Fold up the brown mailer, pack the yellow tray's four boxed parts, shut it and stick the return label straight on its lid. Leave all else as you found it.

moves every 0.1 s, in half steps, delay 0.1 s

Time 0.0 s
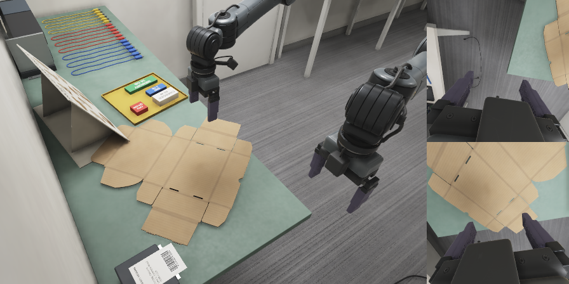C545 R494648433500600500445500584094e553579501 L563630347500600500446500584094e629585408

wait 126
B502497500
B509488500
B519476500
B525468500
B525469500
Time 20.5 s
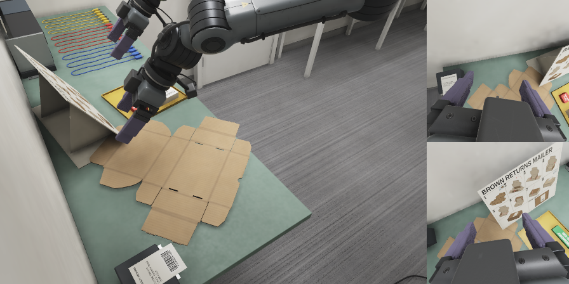C545 R429611452436574479469500595094e489553545 L451615376440579488481500598094e566545389

R500550500e502544501 L500552500e497546505
R500544500e502542501 L500546500e499542502
R500542500e500540500 L500542500e500540500
R498540499e500540500 L498538499e501542498
R500540500e500542500 L500540500e501542498
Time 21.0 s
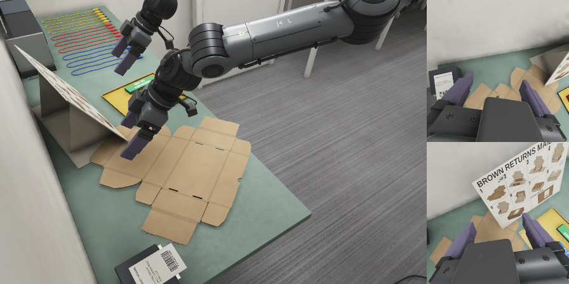C545 R429625452436574479469500595094e489564544 L450629377440579488481500598094e566557390

R500540500e500542500 L502542501e501542498
R500542500e500542500 L500542500e500542500
R500544500e500542500 L500542500e500542500
R500540500e500542500 L500540500e500542500
R500540500e500542500 L500542500e500542500
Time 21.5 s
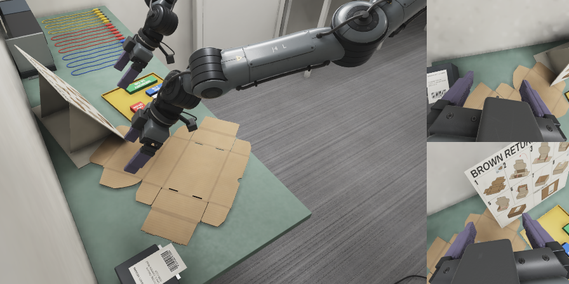C545 R429636452436574479469500595094e489576544 L451641377440579488481500598094e566568390

R500544500e500542500 L500544500e500542500
R500542500e500542500 L500540500e501542498
R500540500e500542500 L500540500e500542500
R500542500e502542501 L500542500e499542502
R500540500e500540500 L500540500e500540500
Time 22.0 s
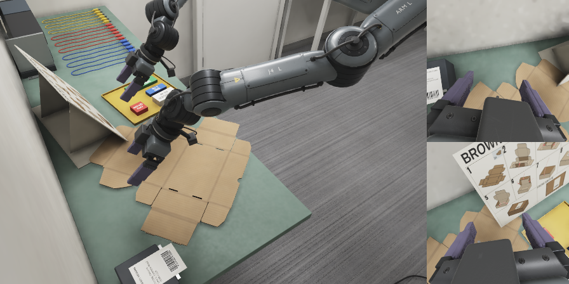C545 R429648452436574479469500595094e489588545 L451653377440579488481500598094e566580390

R500540500e500540500 L500540500e500540500
R500538500e500540500 L501538498e501540498
R500538500e500540500 L500540500e501540498
R500542500e500542500 L500542500e500542500
R500544500e500542500 L499542502e499542502
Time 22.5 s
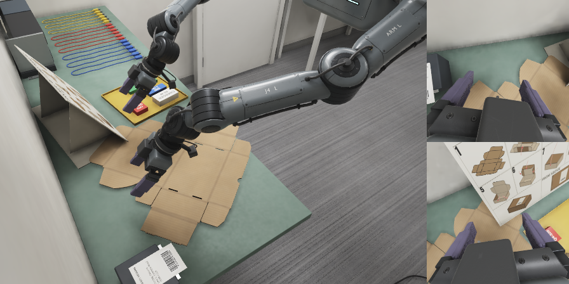C545 R429659452436574479469500595094e489599544 L451664376440579488481500598094e566591390

R500540500e500540500 L500540500e500540500
R500538500e500540500 L500540500e500540500
R500540500e500540500 L500540500e501540498
R500540500e500540500 L500540500e501540498
R500538500e500540500 L501538498e501540498
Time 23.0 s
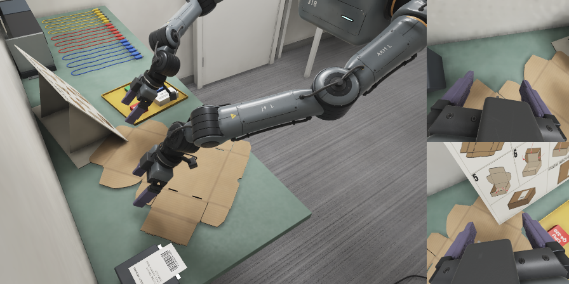C545 R429670452436574479469500595094e489611544 L451674377440579488481500598094e566603390

R500532500e500538500 L500532500e502538496
R500526500e499534502 L500526500e503534495
R500516500e500522500 L500516500e501522494
R500508500 L498508499e500510500
Le498502504
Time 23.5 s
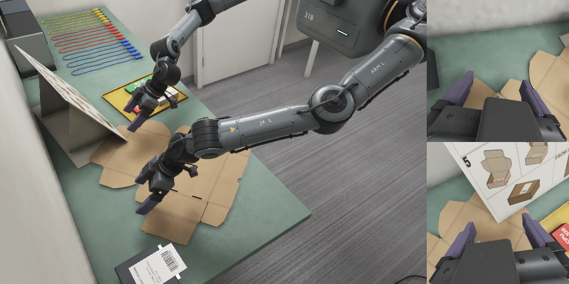C545 R429677452436574479469500595094e489618545 L451681376440579488481500598094e567610389

hold
hold
L502502501
hold
hold
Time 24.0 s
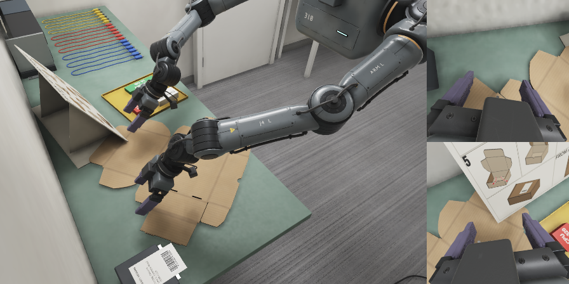C545 R429677452436574479469500595094e489618545 L451681376440579488481500598094e567610389

hold
hold
hold
hold
hold
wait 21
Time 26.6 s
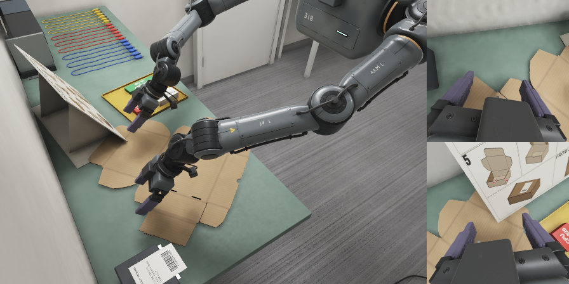C545 R429677452436574479469500595094e489618545 L451681377440579488481500598094e567610389

hold
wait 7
R493510497500500500460 L499510502500500500460
R487520494500500500460 L499520502499498502460
R486524491498502499460 L499524502501498503460
R486524491498502499460 L499524502501498503500
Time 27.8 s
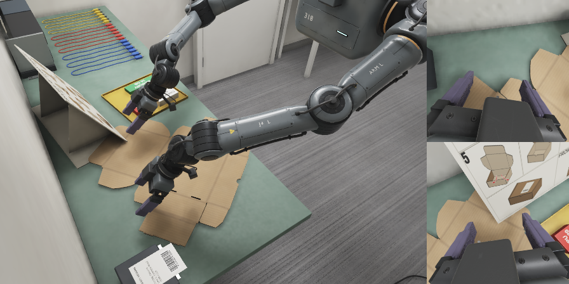C545 R427680451436574480470500595077e489618543 L451685377439578488480500598082e566612391

R486524491500500500463 L497522501498498504460
R486522491 L499522502499498502460
R486522493 L501524503499498502460
R486522493500502500500 L499524502499498502462
R482518491 L499528502499498502500
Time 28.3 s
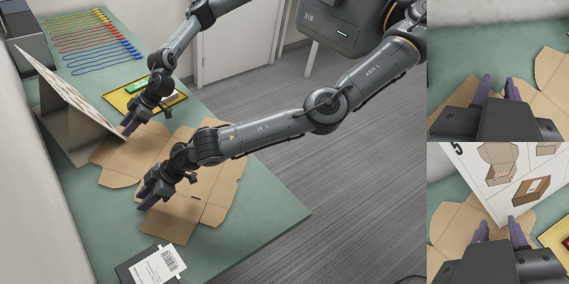C545 R424686449436574480470500595040e490620538 L450691377438577486478500598017e566615394

R479514492 L498532499
R483510494 L499532502
R487508498 L500524500
hold
L500502500
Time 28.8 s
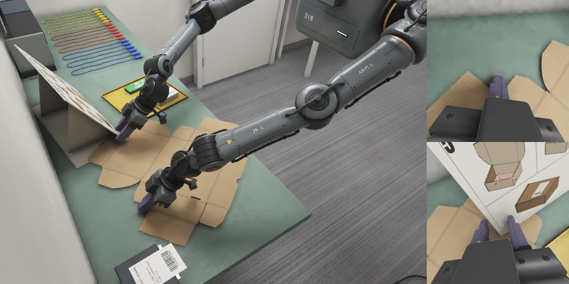C545 R419690447436574480471500596040e490620534 L450698377437576485478500597000e563616400

hold
L500502500
hold
hold
hold
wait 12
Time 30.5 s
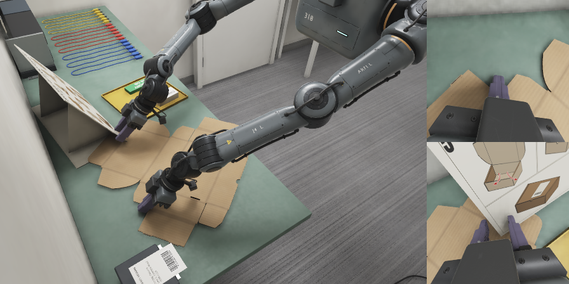C545 R419689447436574480471500596040e490620534 L450698377437576485478500597000e563616401

hold
hold
hold
hold
hold
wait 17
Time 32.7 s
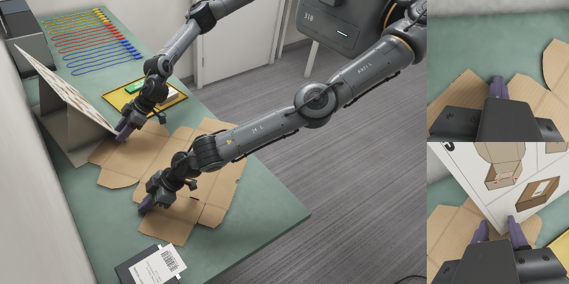C545 R419689447436574480471500596040e490620534 L450698377437576485478500597000e563616401

hold
R496500500 L500504496
R493500501 L501508494
L502508492
hold
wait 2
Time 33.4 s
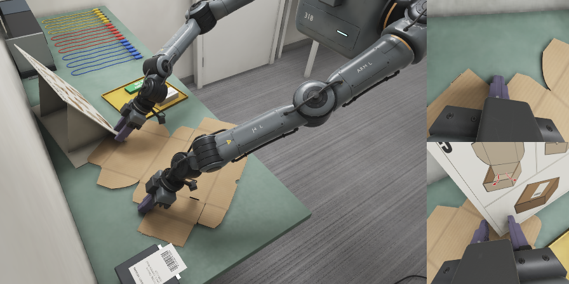C545 R419690447436574480470500596040e490619534 L450698377437577486478500598000e562615401

hold
R499498497
hold
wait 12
R496502500 L506508492
R493506501 L511506490
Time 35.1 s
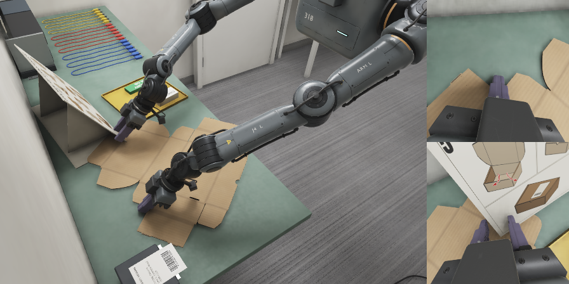C545 R418690448436574480471500596040e490620534 L450698377437576486478499598000e563616400

L515506487
L519508485499498497500
R497504501 L520508481500498496500
L521508479
L522508477499498493500
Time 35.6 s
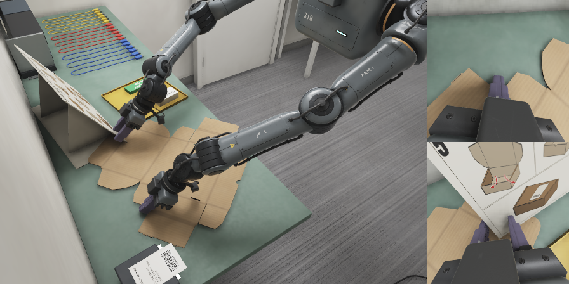C545 R418690447436574480470500595041e490620534 L452698376436576487479498598000e566617396

L524508474
L523510471
L524510469496498494500
L527510467497496492500
L528510465
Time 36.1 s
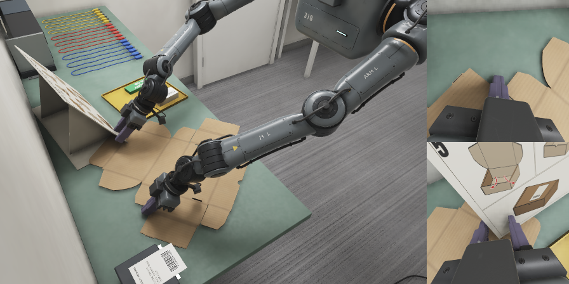C545 R420690446437575479469501595042e490620534 L454698375437577489479497598000e567617394

L529512463495496491500
L529512463
L530518466495496491500
L523518480
hold
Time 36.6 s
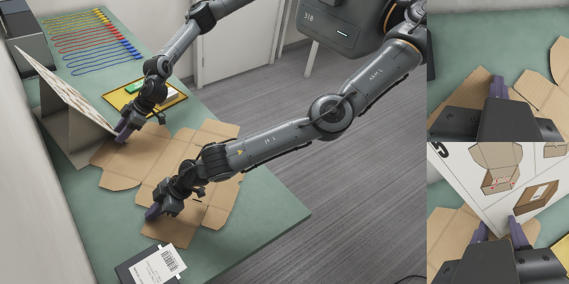C545 R419689446437574479469501595042e490620534 L457697370439578488479499598000e570617390

hold
hold
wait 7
L514516489
hold
hold
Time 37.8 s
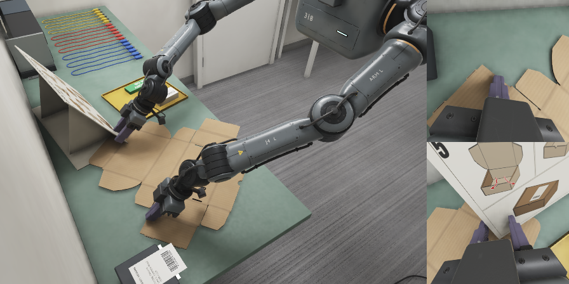C545 R419689446436574479469500595042e490620534 L457697370439579487478499598000e570617390

L513516491498498495500
hold
hold
hold
hold
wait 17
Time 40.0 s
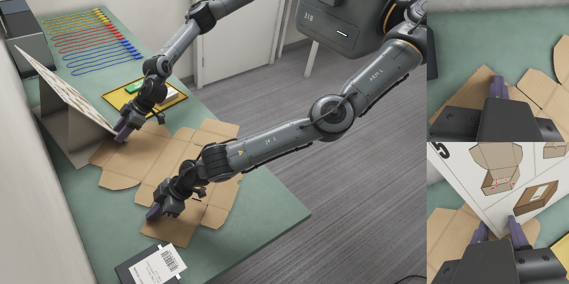C545 R418689447436574480470500595042e490620534 L457697370440579487478499598000e570617390

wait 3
L512520493
L512522493
L512524493
L513526491
R495508511 L513528491
R494506513 L514528489
R492506516
R491506518 L515530487
R490508520 L516530485
R489508523
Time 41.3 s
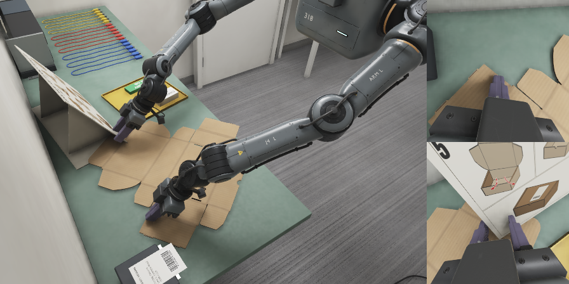C545 R418689447436574479469501595042e490619534 L457697370439579488479498598000e570617391

R490506526 L519532485
R488506530 L519532483
R487506531503504499507
R486506533 L520534481496496494500
hold
